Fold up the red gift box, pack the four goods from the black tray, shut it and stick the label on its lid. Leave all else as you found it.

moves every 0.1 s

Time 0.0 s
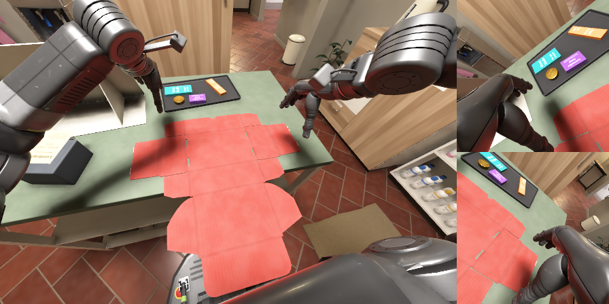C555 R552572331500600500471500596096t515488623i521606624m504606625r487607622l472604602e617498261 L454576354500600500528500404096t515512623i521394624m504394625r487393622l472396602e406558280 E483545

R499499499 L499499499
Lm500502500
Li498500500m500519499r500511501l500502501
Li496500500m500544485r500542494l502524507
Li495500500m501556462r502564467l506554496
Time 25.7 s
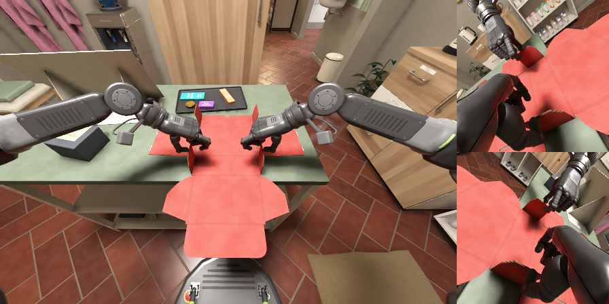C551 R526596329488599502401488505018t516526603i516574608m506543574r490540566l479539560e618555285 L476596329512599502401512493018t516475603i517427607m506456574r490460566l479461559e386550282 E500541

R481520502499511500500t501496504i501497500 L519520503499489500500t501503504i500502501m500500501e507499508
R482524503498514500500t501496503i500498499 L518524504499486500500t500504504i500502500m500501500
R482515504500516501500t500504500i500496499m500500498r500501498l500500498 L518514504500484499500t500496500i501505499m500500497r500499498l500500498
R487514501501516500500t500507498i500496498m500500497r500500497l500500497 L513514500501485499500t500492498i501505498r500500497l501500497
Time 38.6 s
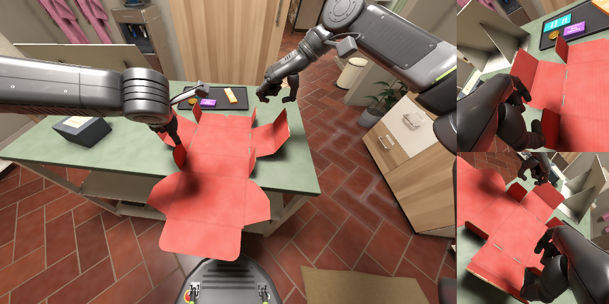C551 R537570353505600499400506508021t516522607i517572608m506543574r490540566l478540559e603539294 L462586335503600503552501414021t517478606i517428608m506456574r490460566l479461559e401518285 E500541

R479514458498502502500 L500507494500479499500
R478524457498502502500 L499508493501479499500
R479530459498502503500 L500508495501480499500
R480533461497502503500e513513491 L500508496500480499500
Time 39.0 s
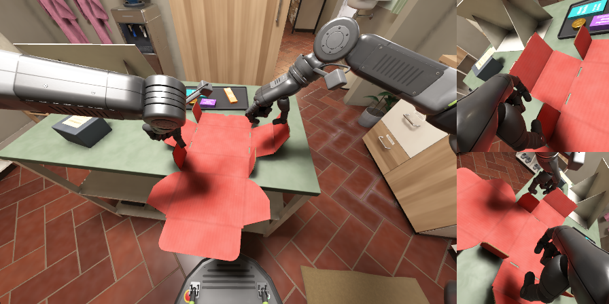C551 R529578336503600496401503510021t516522607i517572608m506543574r490540566l478540559e610543290 L462589333504600505574501433021t517478606i517428608m506456574r490460566l479461559e407518289 E500541

R483537465497501503500e510513493 L500508496500480500500
R485539470498501502500t500503500i500497500 L499509497500481500500t500497500i500503500
R491535481499501502500t500502499i500498499 L500515498500488500500t500498499i500502499r500500499
R496527492t501506498i501495498m500500498r500500499l500500499 L500519499t500495499i500505498m500500498r500500498l500500499
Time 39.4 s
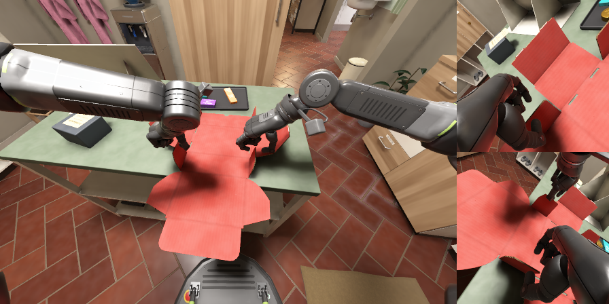C551 R523594325499600494401500512018t516523606i517570608m506543574r490540566l478540559e614549288 L462594332503600506588500453018t517476606i517430608m506456574r490460566l479461559e413520293 E500541

R500523498t500501500i500499500m500501500r500500501l500499500 L500522499t500499500i500501500m500500501r500501500l500500501
R500520500t500502499i500496499m500500499r500500499 L499521499t500497499i501504499m500500499r500500499l500500499
R500513499t500499501i500500501m500500501r500500501 L499514499t500501501i500500501m500500501r500500501l500500501
Rt500501500i500498500l501500500 Lt500499500i500502500e502500501
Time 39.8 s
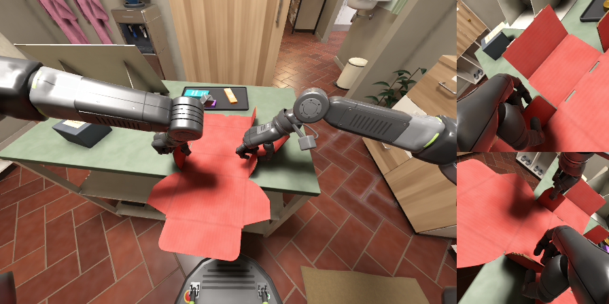C551 R523602324499600493401500512014t517526605i517567607m506544573r490540565l478539559e614553288 L462601333502600507588501453014t517474606i518433607m506456570r490460565l478461559e413524296 E500541

Rt501500501i500501501 Lt500501501i499499501m500499503
Rt500502500i500498500 Lt500498500i500502500m500500505
Rt501504500i501496500 Lt501496500i501504500
Rt500505500 Lt501495500i501505500
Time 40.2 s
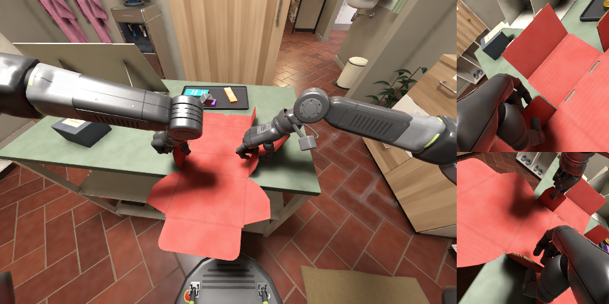C551 R523602324499600493401500512012t517527606i518566607m506544574r490540566l479539559e614553288 L462600332503600506588501453013t517473606i518435607m507456569r490460566l478461560e414523295 E500541

R499499500i500496500 Li500504500
Ri500496500 Lt500497500i500504500
Rt500502500i500496500 Li500505500
Rt500502500i500495500 Lt500498500
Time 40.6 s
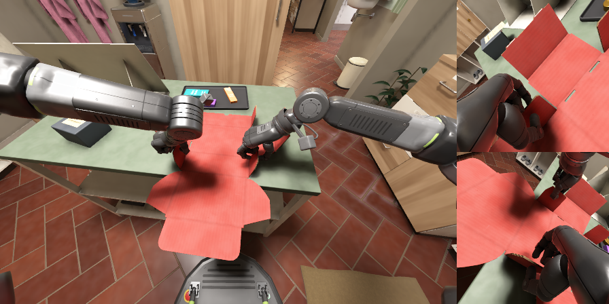C551 R523602324499600493401500512006t517531606i518561607m506544574r490540566l479539559e614553288 L462600332503600506588501453006t518468606i518439608m507456569r490460566l478461560e414523295 E500541

Rt500503500i500495500 Lt500497500i501505500
Rt500503500i500495500 Lt500497500i501505500
Rt500498500i500495500 Lt500496500i501505500
Ri500495500 Li500499500
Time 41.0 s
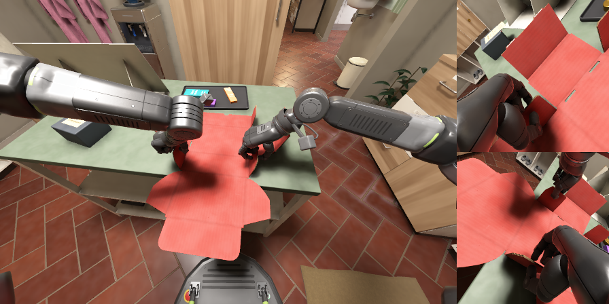C551 R523602324499600493401500512001t517533607i519555608m506544574r490540566l479539559e614553288 L462600332503600506588501453000t518465607i519445608m507456569r490460566l478461560e414523295 E500541

Rt500500499i500500499 Lt500497500i500499500
Rt501505498i501498498m500500499r500500499 Lt500497500
Rt501509497i501495497m500500497r500500497l500500498 Lt500497500
Rt500501500i500500501m500500501r499500500l500500501 Lt500501500
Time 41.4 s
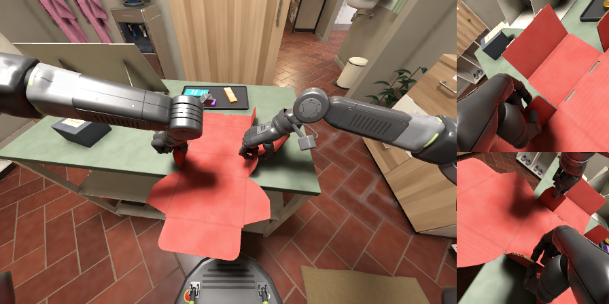C551 R523602324499600494401500512000t517534606i520552606m506544573r490541565l479539559e614553288 L462600332503600506588501453000t518462607i519444608m507456569r490460566l478461560e414523295 E500541

Rt500503498i500498499m500500499r500500499l500500499 Lt500497497i500505497m500500504r500500499l501500499
Rt501507496i501495497m500500497r500500497l500501498 Lt501493495i501508495m500500501r500500497l501500497
Rt501510495i501493495m500500497r500500497l501500497 Lt501489494i502511494m500500498
Rm500500497r500500497l501501497 Li502509495m500500498r500500497
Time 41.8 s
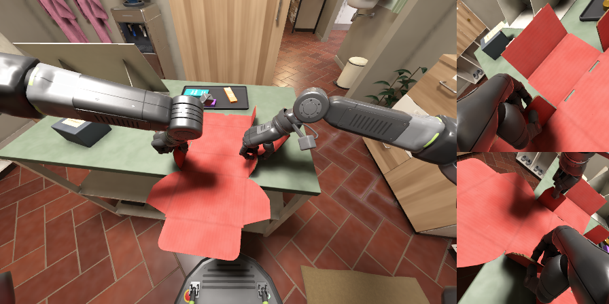C551 R523602324499600494401500512000t518535606i519551606m507544570r490541563l479539557e614553288 L462600332503600506588500453000t518462606i519446607m507455568r490460564l479461557e414523295 E500541

Rt501511495i502491496m500500497r500500497l501501498 Lm500500497r500500497l501500497
Rl500500498
Rm500500497r500500497l500500498 Lm500500497r500500497
Rm500500497l500500498 Lt500490495m500500497r500500497l500500498
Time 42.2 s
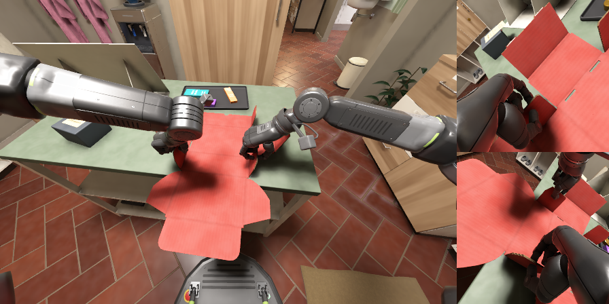C551 R523601324499600494401499512000t517535606i519551607m507544567r490541559l479540554e614553288 L462600332503600506589501454000t519462605i520445607m507455565r490460560l479461554e414523296 E500541

Rm500500497r500501497l500501498
hold
Rm500500497l500501498 Lr500499498l500499498
Rm500501498r499501499
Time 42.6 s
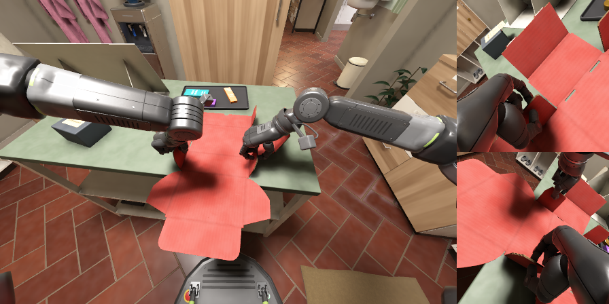C551 R523601324499600494401499512000t517535606i519551607m507544564r490541557l478541552e614553288 L462601332503600507589501454000t519462605i520445607m507455563r491460558l479460552e414523296 E500541

hold
R499500496500502499500e500495499 L500504500r499499499l500499499
R497500491500506499500e504493496 L499504503
R494500486500510500500 L497503507
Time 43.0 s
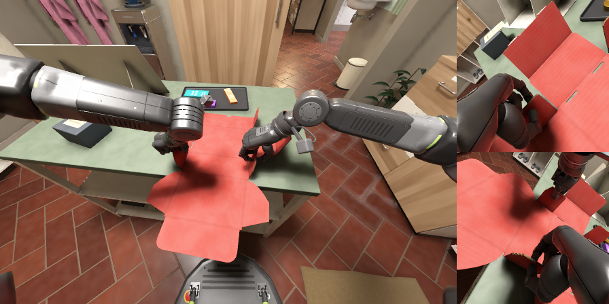C551 R522602323499600494401500517000t517536606i519551607m507545563r490542557l478541551e614552288 L461602334503600506589500454000t519462605i520445608m507455563r490459557l478459551e414523296 E500541

R492500484499512500500 L497503509r500498499l500499500
R490500483499513500500 L497502510
R489501483500514500500i502492495r500501499l500501500 L498501512
R488501483500515500500 L499500514500501500500
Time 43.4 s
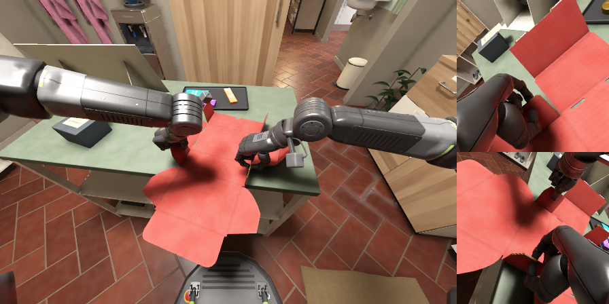C551 R518602316497600494406500535000t517536606i519550607m507545563r490543556l478542551e616550286 L460602338503600506589500453000t518461605i520445608m507455563r490457556l478458551e414524296 E500541

R487501483500516500500 L501500516500502500500
R486501485500517499500 L502500518500506500500
R484501487500517499500e489494510 L503500520501511500500
R484501490500517500500e485495512 L505500522501516500500
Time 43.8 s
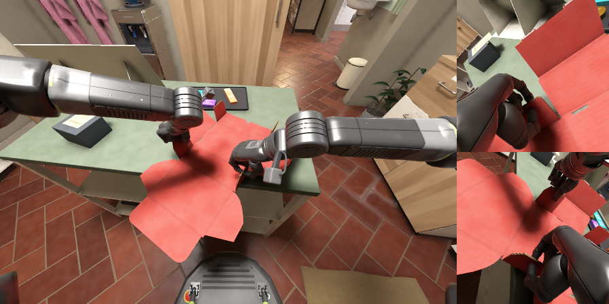C551 R513602312497600494415500553000t517536606i519550607m507545563r490543556l478542551e613548288 L461602345504600505585500447000t517461605i520445608m507455563r490457556l478458551e415526297 E500541

R483501491500518500500 L506500523501518500500
R483501494500519500500 L508500525501519500500
R483501497500519500500 L511500527501519500500
R483501501500519500500 L513500528500519500500t503491496i501510493
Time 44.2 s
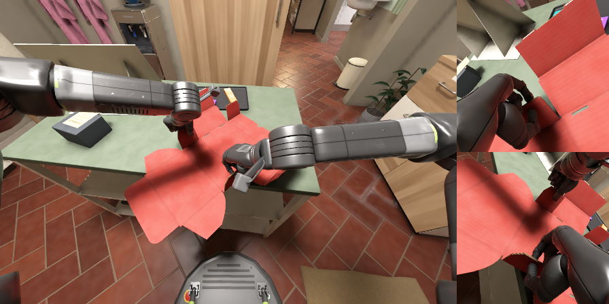C551 R506602310495600495434500575000t517536606i519550607m507545563r490543556l478542551e606547294 L466602356505600504566500425000t517461605i520445608m507455563r490457556l478458551e415527298 E500541

R483501503500519501500 L515500528500519500500e509503505
R483501504500519500500 L516500527501519500500
R483501504500518500500 L518499525502518500500
R483501504500518500500 L518500522501518500500
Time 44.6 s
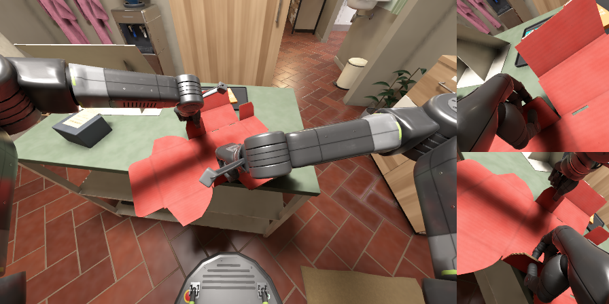C551 R501602312494600496452500588000t517536606i519550607m507546562r490543556l478542551e594547301 L472602366505600503548500412000t517461605i519445608m507455563r490457556l478458551e418529300 E500541

R484501505500518500500e468498513 L519500521501518500500
R485501506500518500500 L521500519501518499500
R486501506500517500500 L522500518501517499500
R488501507500516500500 L522500516501516499500
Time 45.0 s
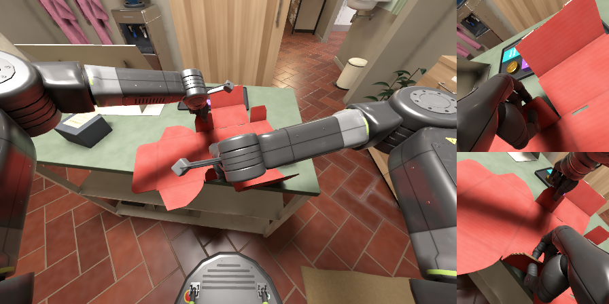C551 R495602314493600498474500597000t517536606i519550607m507546562r490543556l478542551e583547305 L480602374506600501525500403000t517461605i519445608m507455563r490457556l478458551e422532302 E500541

R489501508500516500500 L522500514501515500500
R490501509501515500500 L522499513501515500500
R491501509501514500500 L522500511501514499500
R492501509500513500500 L521500510501513499500e513507505
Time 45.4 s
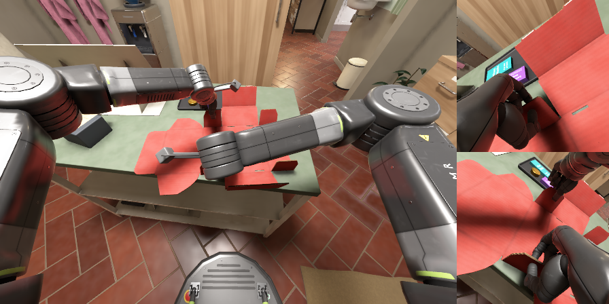C551 R491602319493600500497500600000t517536606i519550607m507546562r490543556l478542551e574547307 L489602380507600500503500400000t517461605i519445608m507455562r490457556l478458551e427536304 E500541

R493501508500512500500 L519500508501512500500e513505504
R495501506500509500500t501505498i501496497 L515500506500509500500t502496499i501505497
Rt500499500i500499500 Lt500499500i500501500
Ri500501500 Lt500501500i500499500
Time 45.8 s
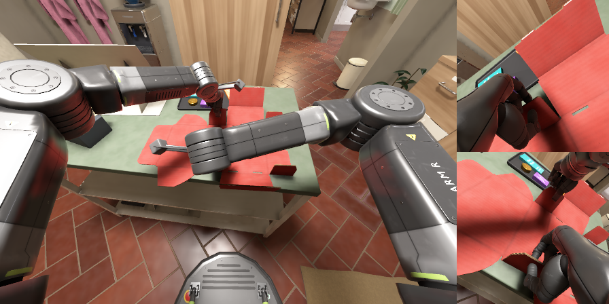C551 R489602321493600501507500600000t517535606i519550607m507545562r490543556l478542551e569547308 L494602382506600499493500400000t517461605i519444608m507455563r490457556l478458551e431537305 E500541

Rt500498500i500502500 Lt500502500i500498500
Rt500498500i500503500 Lt500503500i500498499
Rt500497500i499503500 Lt500504500i500497499
Rt500491501i498512500m500499505r500499504l501498502 Lt500509502i499491500m500501505r500501504l501502502
Rt499489501i498514501l500499503 Lt500508501i498491500l501502503
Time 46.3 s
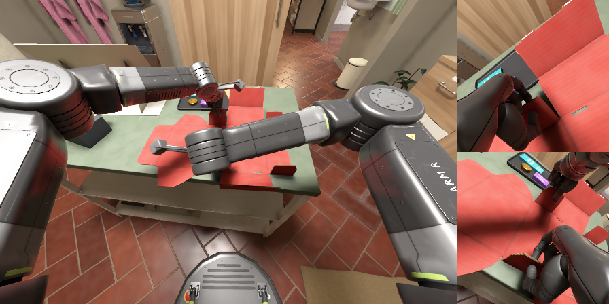C551 R489602321493600501507500600004t517531606i519555607m507545563r490543557l478542551e569547308 L494602382506600500493500400003t517466605i519440607m507456563r490457557l478459551e431537305 E500541

Rt500493501m499499510r500498507l501498506 Lt501507501i499493500m499501511r500502507l501502506
Rt500499500m500499508l500499503 Ll500501505
Rt501503499r500501503l501498503 Lt500502500i500499500m499500507r500500503l500501503
Rt500503499m500500502r500500502l501499503 Lm500499508r500500502l500500502
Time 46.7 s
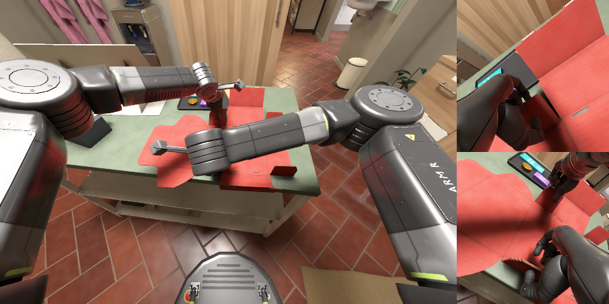C551 R489602321493600501507500600015t517525607i517567608m507543573r490541563l478540556e569548308 L494602382506600500493500400013t518473606i517433608m506457573r490459563l479461557e431537305 E500541

Rr500500502 Lr500500502l500500502
Rr500499503
R500492499m500500501r500499501l500500501 L500492499m500499503
R500481500r500499501e500487499 L500481499i500503499r500501501
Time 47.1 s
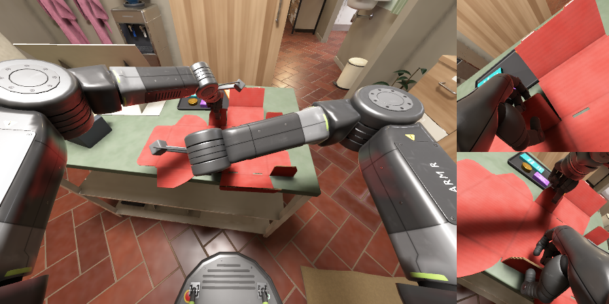C551 R489601320493600500507500600014t517526606i517567608m506543574r490541566l479539559e568547308 L494602382506600499493500400015t517473606i517431608m506456579r490459565l478461559e431537305 E500541

R500471500 L500470499i500503499
R500468499 L501467499i500501500m500500499
R501475498 L501474499m500502497
R501487499 L501487499
